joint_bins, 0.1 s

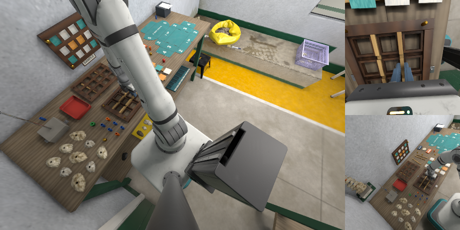R joints 11 26 130 -2 28 -109, 436 -74 848, -5 0 -100, -98 -17 5, 9. Torso joints 477. Base. Camera -39 104 1486, 26 -32 -91, -77 -63 0

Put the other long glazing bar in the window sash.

129 127 130 130 125 126 0 128 128 128 128
